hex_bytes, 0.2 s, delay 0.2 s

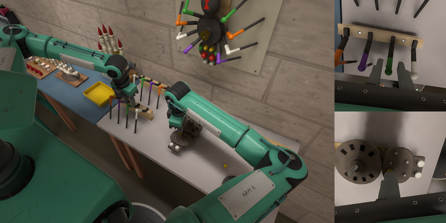R -4 710 496, 0 100 0, -33 0 -94, 0. L -226 676 634, 2 100 3, 82 0 -57, 30. Base. Camera 801, -6 76 64, 100 8 0

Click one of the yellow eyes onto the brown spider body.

7FD807850800800800FFF7FC8017FD800800800BB0800800800
